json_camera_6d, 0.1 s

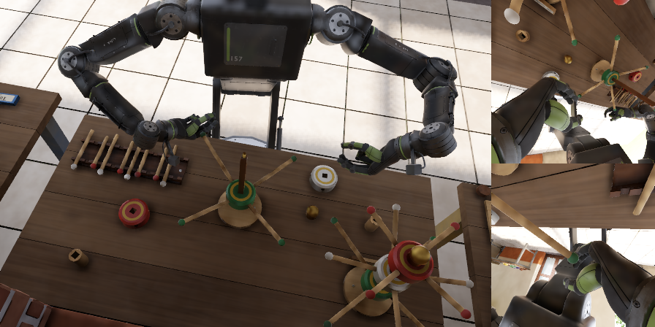R -107 -141 1160, 84 -52 15, 0 27 96, 30, tips 15 25 125, 24 69 126, 6 69 126, -10 40 66, -22 39 59. L 262 -28 966, -87 -31 38, -4 -73 -68, 30, tips 15 -24 124, 23 -70 126, 7 -69 125, -10 -40 66, -21 -39 60. Base. Camera 1073, 5 -52 -85
{"right": {"position": [-0.107, -0.141, 1.160], "rotation": [0.541, 0.810, -0.228, 0.001, 0.271, 0.963], "gripper": 0.030, "thumb": [0.015, 0.025, 0.125], "index": [0.024, 0.069, 0.126], "middle": [0.006, 0.069, 0.126], "ring": [-0.010, 0.040, 0.066], "little": [-0.022, 0.039, 0.059]}, "left": {"position": [0.262, -0.028, 0.966], "rotation": [-0.490, 0.608, -0.624, -0.041, -0.731, -0.681], "gripper": 0.030, "thumb": [0.015, -0.024, 0.124], "index": [0.023, -0.070, 0.126], "middle": [0.007, -0.069, 0.125], "ring": [-0.010, -0.040, 0.066], "little": [-0.021, -0.039, 0.060]}, "base": [0.000, 0.000, 0.000]}

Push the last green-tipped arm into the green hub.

{"right": {"position": [-0.088, -0.162, 1.157], "rotation": [0.540, 0.812, -0.223, 0.178, 0.149, 0.973], "gripper": 0.030, "thumb": [0.015, 0.025, 0.125], "index": [0.024, 0.069, 0.126], "middle": [0.006, 0.070, 0.126], "ring": [-0.010, 0.040, 0.065], "little": [-0.021, 0.039, 0.060]}, "left": {"position": [0.262, -0.028, 0.966], "rotation": [-0.491, 0.608, -0.624, -0.042, -0.732, -0.681], "gripper": 0.030, "thumb": [0.015, -0.024, 0.125], "index": [0.023, -0.070, 0.126], "middle": [0.006, -0.069, 0.126], "ring": [-0.010, -0.041, 0.066], "little": [-0.021, -0.039, 0.059]}, "base": [0.000, 0.000, 0.000]}
